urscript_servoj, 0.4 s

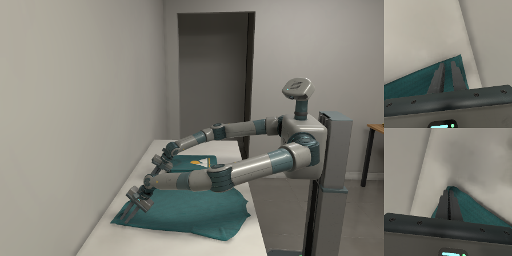R joints 80 13 -93 52 -119 51 -57, 918 -89 31, 58 8 -81, -76 -28 -58, 3. L joints 83 32 -100 55 73 -43 114, 918 340 32, 59 0 -81, 80 -18 58, 18. Torso joints 662. Base. Camera 418 1470 819, 14 -95 -27, -99 -14 -1
servoj([1.4027, 0.2192, -1.6259, 0.9145, -2.0722, 0.8905, -0.9922]) # right
rq_move(250) # right
servoj([1.4533, 0.5584, -1.7450, 0.9637, 1.2737, -0.7556, 1.9882]) # left
rq_move(220) # left
set_torso([0.662])
set_base([0.000, 0.000, 0.0000])

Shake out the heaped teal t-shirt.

servoj([1.4036, 0.2187, -1.6266, 0.9176, -2.0732, 0.8913, -0.9908]) # right
rq_move(255) # right
servoj([1.4570, 0.5579, -1.7432, 0.9632, 1.2776, -0.7605, 1.9844]) # left
rq_move(196) # left
set_base([0.000, 0.000, -0.0001])
